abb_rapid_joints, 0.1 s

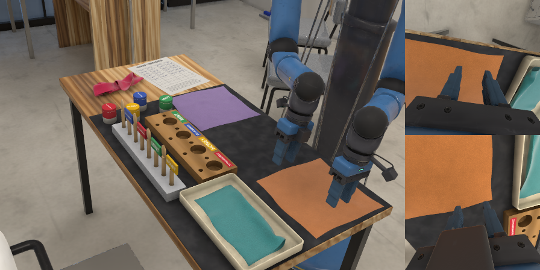R joints -48 11 92 -9 -99 -31, 400 93 78, 17 -4 -99, 96 -21 17, 40. L joints 13 -4 110 3 -99 -115, 425 285 73, 13 -3 -99, 97 -21 13, 40. Torso joints 666. Base. Camera 1265 598 790, -60 -58 -56, -72 69 6
T_ROB_R: MoveAbsJ [-48.3,11.4,92.3,-8.8,-98.9,-31.4], vmax, fine, tool0;
T_ROB_R: g_MoveTo 40.2;
T_ROB_L: MoveAbsJ [13.5,-4.5,110.4,3.4,-99.0,-114.7], vmax, fine, tool0;
T_ROB_L: g_MoveTo 40.0;
Set_torso [666.3];
Set_base [0.0,0.0,0.0];

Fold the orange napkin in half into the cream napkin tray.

T_ROB_R: MoveAbsJ [-48.6,11.1,92.2,-7.8,-99.1,-30.8], vmax, fine, tool0;
T_ROB_L: MoveAbsJ [13.5,-4.7,110.1,2.8,-99.4,-114.9], vmax, fine, tool0;
